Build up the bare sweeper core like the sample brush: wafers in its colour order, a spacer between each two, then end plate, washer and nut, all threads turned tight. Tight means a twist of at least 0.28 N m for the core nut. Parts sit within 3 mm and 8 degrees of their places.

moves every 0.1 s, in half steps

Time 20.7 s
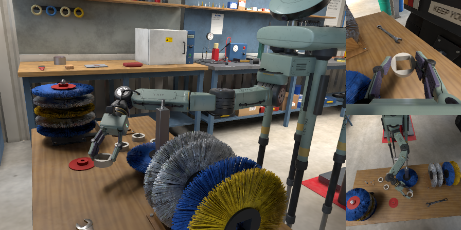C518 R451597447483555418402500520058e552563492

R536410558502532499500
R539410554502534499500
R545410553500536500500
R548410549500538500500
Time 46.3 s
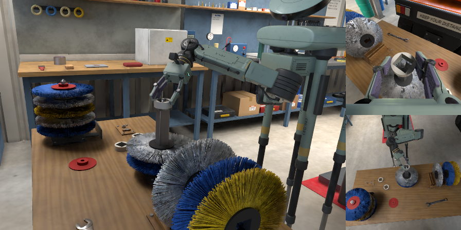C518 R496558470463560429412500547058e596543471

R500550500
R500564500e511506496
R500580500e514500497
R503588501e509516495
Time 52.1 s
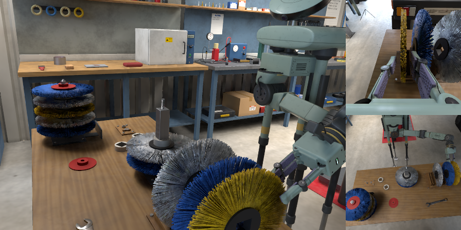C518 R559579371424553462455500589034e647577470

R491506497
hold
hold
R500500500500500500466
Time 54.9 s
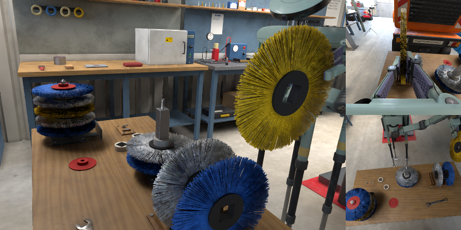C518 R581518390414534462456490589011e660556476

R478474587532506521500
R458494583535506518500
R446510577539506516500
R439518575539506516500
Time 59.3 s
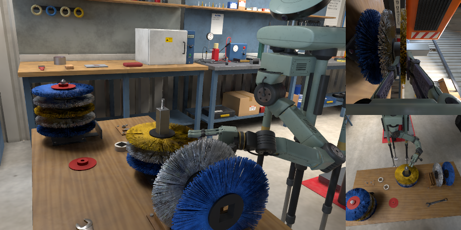C518 R523590467400499509501400500011e662620496

R500502500499502498516
hold
hold
hold
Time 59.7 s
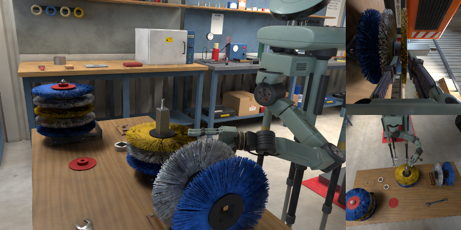C518 R522591467400500510500400500027e662619495

hold
hold
hold
Re488520508
Re476540516
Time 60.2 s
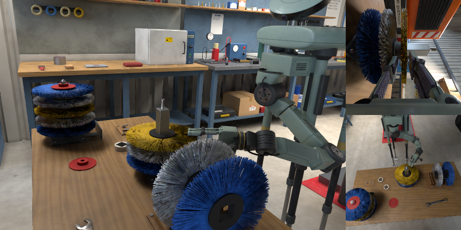C518 R523591467400500510500400500028e661621496

Re467550521
Re463550523
R504498499e466546526
R527500497e489532531
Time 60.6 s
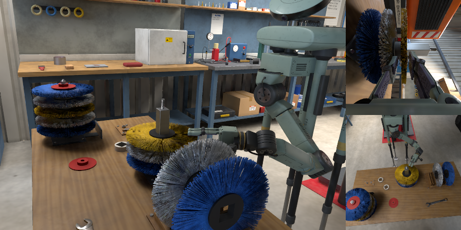C518 R523591467400500510500400500028e654631501

R551498496e516518535
R570486494e525514536
R568472494e511516528
R551454496e506502506
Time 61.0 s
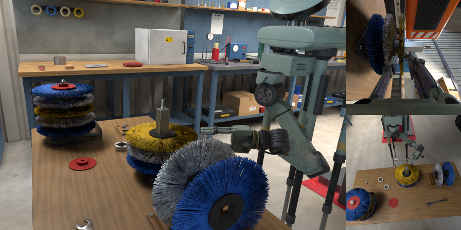C518 R535588465400500509500400500028e657634508

R527446499
R511462501500500500500
R502484499
hold
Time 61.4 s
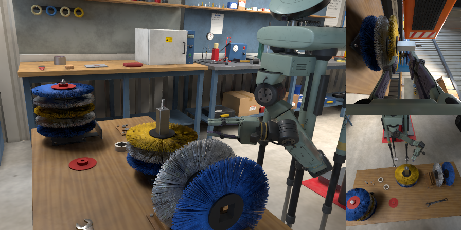C518 R539581465400500509500400500028e659632505

R500500500
R501498504500500500540
R494484521492502496540
R488468540483504493540
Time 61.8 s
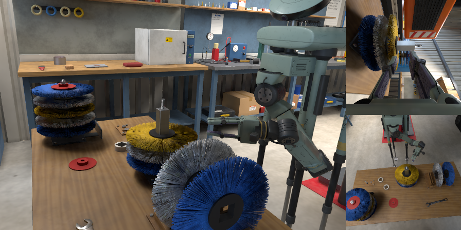C518 R538579467400501510499400502033e659631504

R481458557472506490540
R477454569467508490536
R468456576465510489500
R467460578465510489500
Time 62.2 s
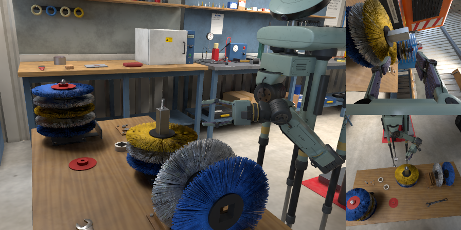C518 R534570480402511513492403524066e661619495

R464470575464510487500
R463478571465508489500
R457488573463508489500
R456494571463510489500
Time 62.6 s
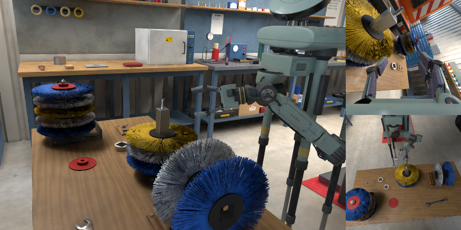C518 R526566495404524515486414549076e658603482

R452504566464510487500
R450510565464508487500
R446520564465508489500
R445528563465510489500
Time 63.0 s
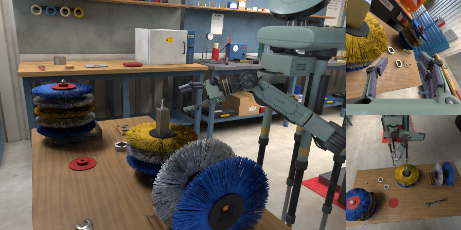C518 R515568509408536513483431570076e647587471

R442536559465510489500
R438544561464508487500
R434552560462508487500
R432560556462508487500e384446482
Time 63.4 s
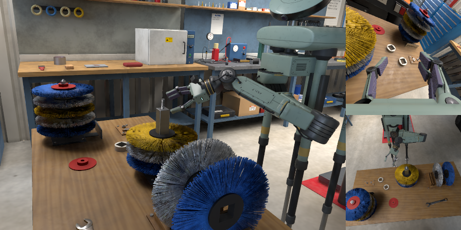C518 R503576522412547508483453587076e626575465

R431568552465508489500
R430572551466508488500
R431576546468508487500
R432580544468508487500
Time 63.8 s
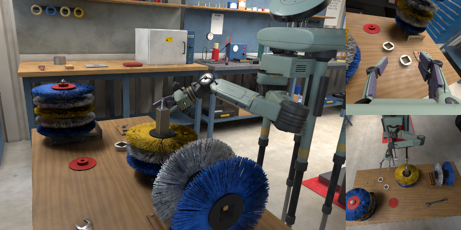C518 R488591533417555501486477596076e600568466

R435580539469506489500
R441574532474506492500e406492529
R454562526481504494500e427500526
R468546517485502494500
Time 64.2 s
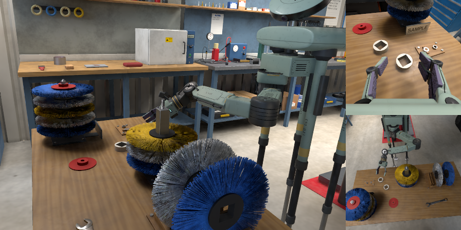C518 R476605540420559494490496599076e580566472

R484528508492502496500
R494512502
hold
hold
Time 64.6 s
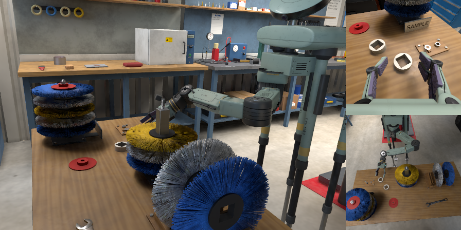C518 R474609541421560493491500600076e577567473

hold
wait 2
R484514497
R471528495
R469538496
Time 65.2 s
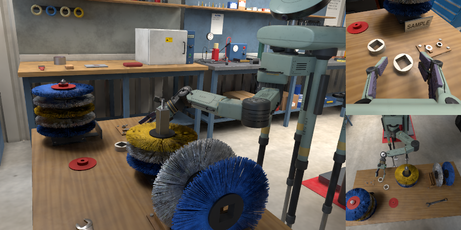C518 R471611541421560493491500600076e576569474

R478538497
R487534498
R492528501
R496518499
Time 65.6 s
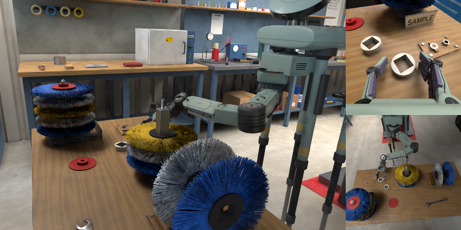C518 R468618540421560493491500600076e574574475

hold
hold
hold
R500500500500500500460
R500500500500500500460
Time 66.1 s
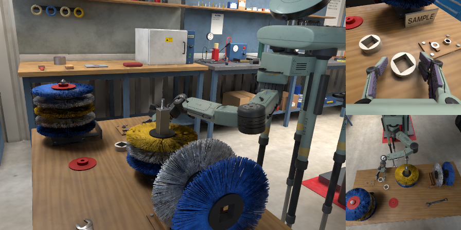C518 R468619540421560493491500600076e574574475

R500500500500500500460
R500500500500500500460
R500500500500500500460
R500500500500500500490
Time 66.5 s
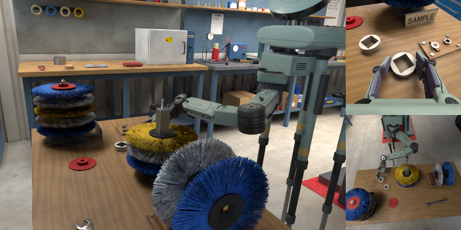C518 R468619540421560493491500600059e574574475

R500500500500500500490
R500500500500500500490
hold
hold
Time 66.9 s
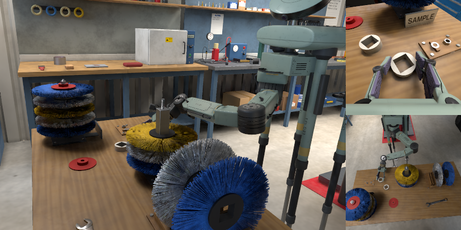C518 R468619540421560493491500600058e574574475

R500496500e498490501
R500472500e499472498
R501444497
R505418484500502500500
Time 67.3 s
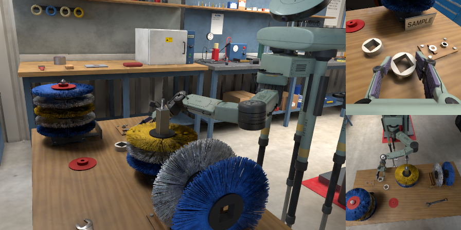C518 R468614540420560493491500600058e574570475

R509404470500504500500
R516400454500506500500
R522404444500508500500e567438480
R525410435500508500500
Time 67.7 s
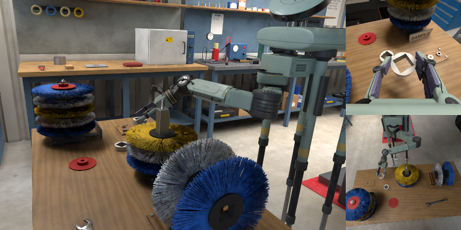C518 R471594531420560496494500600058e584558471

R525412430500508500500
R528420425500506500500
R530420420500506500500
R532424420500506500500
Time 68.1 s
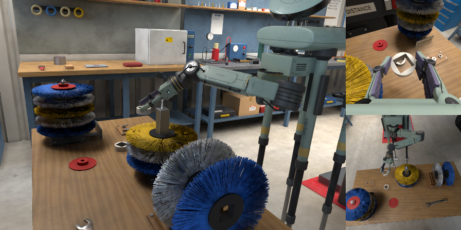C518 R477577516420560499499500600058e601550468

R534426417500506500500
R536430417500506500500
R537432414500506500500
R539434413500506500500
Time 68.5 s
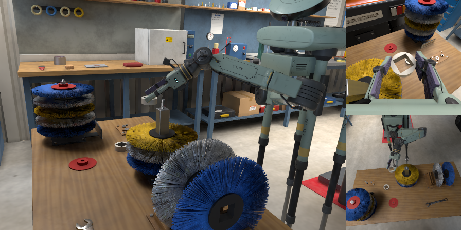C518 R484562499420560503504500600058e614549467

R538438411500504500500
R538440411500504500500
R538442411500504500500
R537450416500504500500
